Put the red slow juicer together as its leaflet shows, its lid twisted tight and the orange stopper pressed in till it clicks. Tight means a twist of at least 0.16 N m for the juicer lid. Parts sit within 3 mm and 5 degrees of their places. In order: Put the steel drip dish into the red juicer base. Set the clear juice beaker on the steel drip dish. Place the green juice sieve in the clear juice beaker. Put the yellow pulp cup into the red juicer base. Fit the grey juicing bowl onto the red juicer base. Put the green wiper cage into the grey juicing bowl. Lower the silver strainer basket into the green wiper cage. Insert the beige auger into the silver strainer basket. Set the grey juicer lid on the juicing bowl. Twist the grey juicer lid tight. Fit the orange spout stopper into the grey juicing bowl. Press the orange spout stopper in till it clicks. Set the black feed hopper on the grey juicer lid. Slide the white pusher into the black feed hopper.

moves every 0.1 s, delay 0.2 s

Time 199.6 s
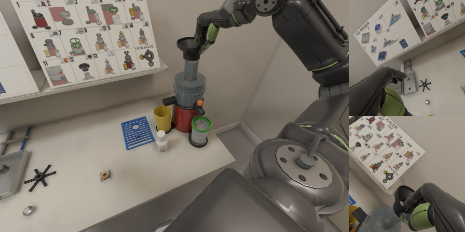C546 R523544375481595526440468574000t515538624i520553626m504549625r487550622l472549610e605548319 L402544275500600500564500424096t515512623i521394624m504394625r487393622l472396602e384522193 E460546

R502504499
R501504499
R500506499
R499509499
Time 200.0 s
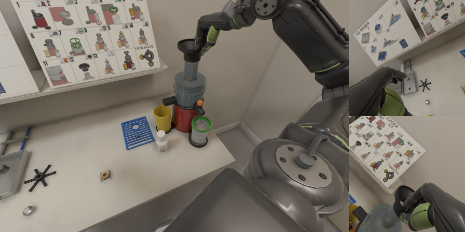C546 R524546376481595526440468574000t515538624i520553626m504549625r487550622l472549610e606548318 L402544275500600500564500424096t515512623i521394624m504394625r487393622l472396602e384522193 E460546

R500509498
R500506498
R500505499
R500505499
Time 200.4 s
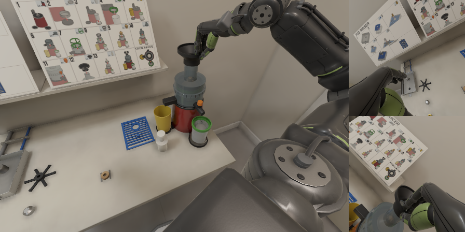C546 R524550376481595526440468574000t515538624i520553626m504550625r487550622l472549610e607547315 L402544275500600500564500424096t515512623i521394624m504394625r487393622l472396602e384522193 E460546

R500504499
R499502498
hold
hold
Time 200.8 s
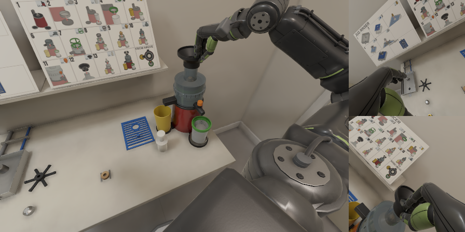C546 R524552376481595526440468574000t515538624i520553626m504550625r487550622l472549610e608547314 L402544275500600500564500424096t515512623i521394624m504394625r487393622l472396602e384522193 E460546

R500500499
hold
Rt498517494i500489496m501495498r501497499
Rt499506498i500496498m500498499r500499500
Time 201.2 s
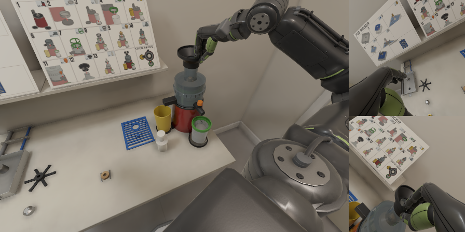C546 R524552376481595526440468574000t515538624i520552626m504550625r487550622l472549610e609547313 L402544275500600500564500424096t515512623i521394624m504394625r487393622l472396602e384522193 E460546

Rt500499500i500501500m500501500r500501500l500501500
Rt500497500i499503500m500504500r500504500l500504500
Rt500496500i499505500m500506500r500505500l500505500
Rt500486499i500517500m500514500r500518499l500520500
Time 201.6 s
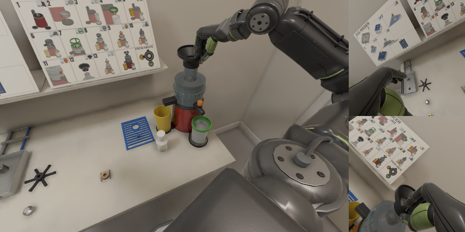C546 R524552376481595526440468574000t515536624i520553626m504550625r487551622l472549610e609547313 L402544275500600500564500424096t515512623i521394624m504394625r487393622l472396602e384522193 E460546

Rt500488500i501520500m500515501r500516500
Rt500493500i501513499r500511499l500513500
Ri501502499r500504500l501505499
Rt500502500i501496500m500502500
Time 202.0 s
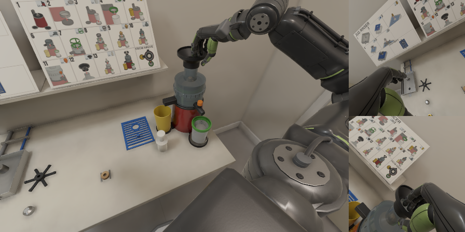C546 R524552376481595526440468574028t515524624i520571626m504565625r487567622l472568610e609547313 L402544275500600500564500424096t515512623i521394624m504394625r487393622l472396602e384522193 E460546

R500497499
R500492499t500501500i500498500l500501500
R499486499
R499482498
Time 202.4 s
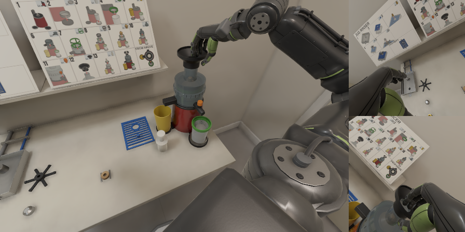C546 R524552376481595526440468574028t515525624i521569626m504568625r487569622l473570609e608547313 L402544275500600500564500424096t515512623i521394624m504394625r487393622l472396602e384522193 E460546

R500482498
R500488499
hold
hold
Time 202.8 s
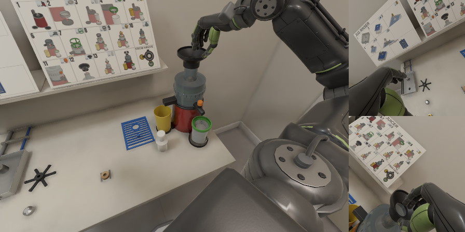C546 R523545376481595526440468574028t515525624i521568625m504568625r487569622l473571609e606547317 L402544275500600500564500424096t515512623i521394624m504394625r487393622l472396602e384522193 E460546

hold
R493497491499497499500t500488500i500512500m500512500r500512500l500510500
R486496483499494499500t500487500i500513500m500513500r500513500l500513500
R480498476499490498500
R475502470498487498500
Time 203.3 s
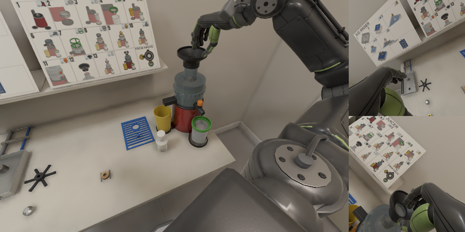C546 R522545374481595525439469573032t515524624i521570625m504570625r487571622l473573609e605547318 L402544275500600500564500424096t515512623i521394624m504394625r487393622l472396602e384522193 E460546

R472512468497485497500
R472523470496485496500
R475533476496486496500
R478539481496487496500
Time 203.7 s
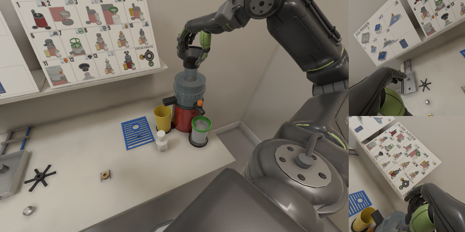C546 R512547362480596518426473561053t515513624i521581625m504581625r487582622l473584609e602548322 L402544275500600500564500424096t515512623i521394624m504394625r487393622l472396602e384522193 E460546

R481542485497488496500
R483544487497488496500
R485545489497489496500
R485545490497490495500
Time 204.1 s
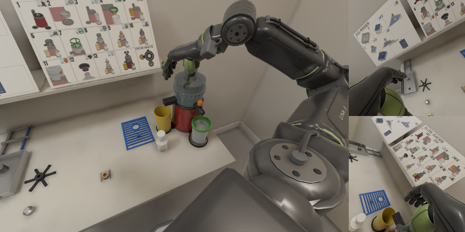C546 R503561354484598510414481548053t515512624i521581625m504581625r487582622l473584609e601548324 L402544275500600500564500424096t515512623i521394624m504394625r487393622l472396602e384522193 E460546

R485545491498490495500
R485545491498489496500
R485545491498490496500
R486544491499491495500
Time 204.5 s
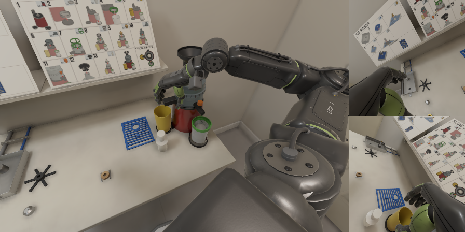C546 R496585349491600503406490532053t515512624i521581625m504581625r487582622l473584609e597551327 L402544275500600500564500424096t515512623i521394624m504394625r487393622l472396602e384522193 E460546

R488539492499491495500
R490531493499493497500
R492521495500495498500
R495514496500497498500e494504505
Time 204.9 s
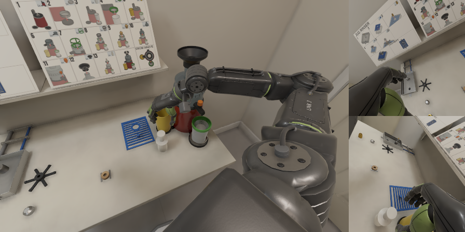C546 R491602345497600499402497519053t515512624i521581625m504581625r487582622l473584609e591557333 L402544275500600500564500424096t515512623i521394624m504394625r487393622l472396602e384522193 E460546

R498507497500498499500e496499503
hold
hold
hold
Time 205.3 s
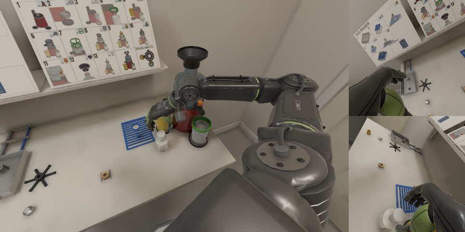C546 R488612343501600498401501512053t515512624i521581625m504581625r487582622l473584609e587560335 L402544275500600500564500424096t515512623i521394624m504394625r487393622l472396602e385522192 E460546

hold
hold
R501499500
hold
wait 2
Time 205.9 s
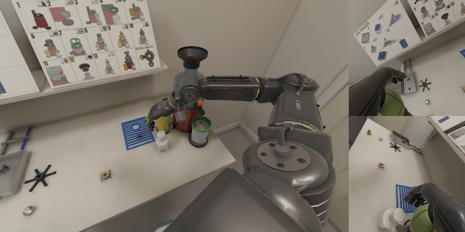C546 R488612343500600498401501512053t515512624i521581625m504581625r487582622l473584609e587559335 L402544275500600500564500424096t515512623i521394624m504394625r487393622l472396602e384522192 E460546

R500506499
R500512499
R500515499
R500515499
R500513499
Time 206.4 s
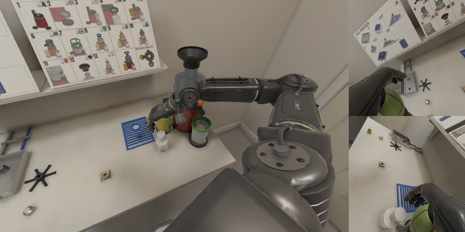C546 R488615343501600498401501512053t515512624i521581625m504581625r487582622l473584609e587560335 L402544275500600500564500424096t515512623i521394624m504394625r487393622l472396602e384522192 E460546

R500509499501500500500
hold
hold
hold
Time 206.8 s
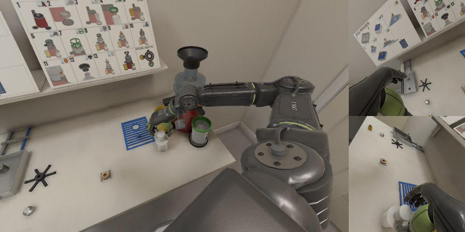C546 R488621343501600499401501512053t515512624i521581625m504581625r487582622l473584609e587562336 L402544275500600500564500424096t515512623i521394624m504394625r487393622l472396602e384522192 E460546

Rt500513500i500488500m500488500r500488500l500488500
R500499499
Rt500513500i500488500m500488500r500488500l500488500
Rt500511500i500488500m500488500r500487500l500488500
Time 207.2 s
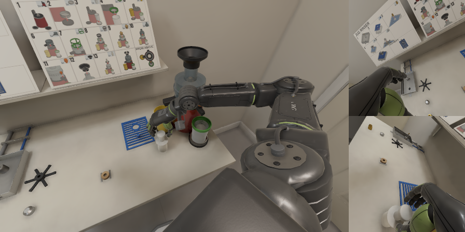C546 R488621343501600499401501512049t515514624i521579625m504579625r487580622l472581609e587562336 L402544275500600500564500424096t515512623i521394624m504394625r487393622l472396602e384522192 E460546

Rt500501500i500499500m500500499r500495500l500495500
Rt501509498i500497499m500500499
Rt502517495i500496498m500499498
Rt502517495i499493498
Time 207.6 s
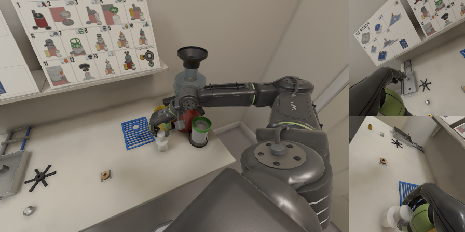C546 R488621343501600499401501512031t515522625i521568626m504568626r487564622l472566609e587562336 L402544275500600500564500424096t515512623i521394624m504394625r487393622l472396602e384522193 E460546

Rt501517495i499488497m500492498r500498500l500498500
Rt501515496i499487497r500497500
R501498499
R501495499l500499500
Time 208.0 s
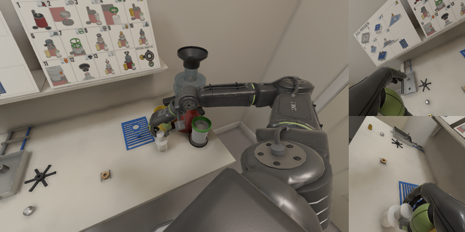C546 R488621343500600499401501512029t516526624i521570626m504570625r487564622l472566609e587562336 L402544275500600500564500424096t515512623i521394624m504394625r487393622l472396602e384522192 E460546

R500490499
R500486499
R500483499
R500482499
